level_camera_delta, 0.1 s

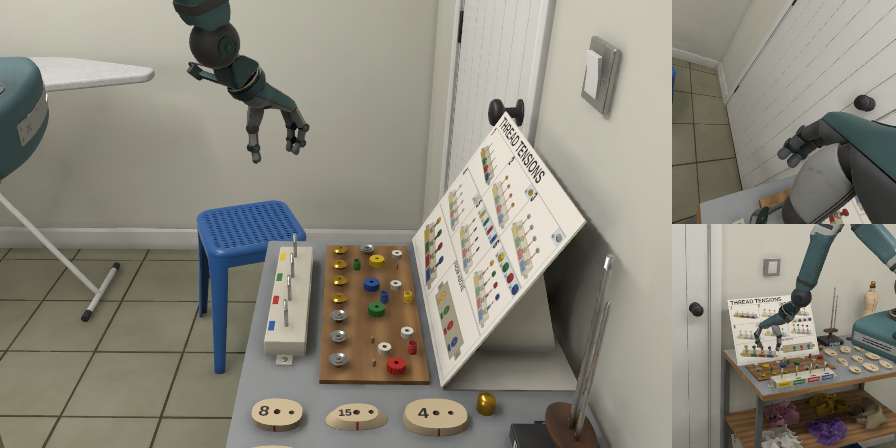R -108 417 1077, -1 100 1, 76 0 65, 61, tips 15 8 124, 21 84 125, 4 85 125. Camera 615, 0 46 89, 100 0 0

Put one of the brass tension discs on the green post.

R531514460500511500480t500510500i500489500m500488500
